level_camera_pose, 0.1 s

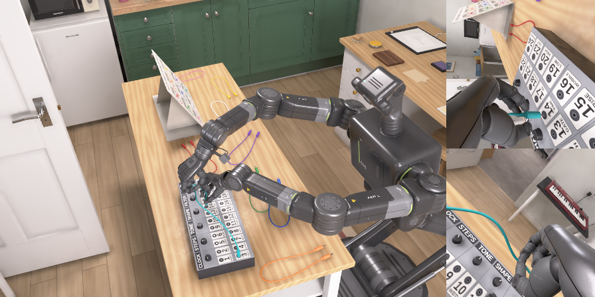R -166 1033 1048, 0 100 0, -88 0 -48, 0, tips 18 41 105, 20 49 106, 7 45 63, -10 43 56, -22 42 51. L -135 1113 1093, -58 80 -14, 23 0 -97, 15, tips 15 -32 124, 24 -62 125, 6 -62 125, -10 -40 66, -21 -39 60. Base. Camera 1213, -4 63 78, 100 6 0
R458758512500600500412500452000t500500500i500500500m500500500r500500500l500500500 L466778523442580486523500403015t500500500i500500500m500500500r500500500l500500500 B500500500

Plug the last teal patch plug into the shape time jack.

Rt503520486i504482487m500500501l501499500 L466779523442580486523500403015
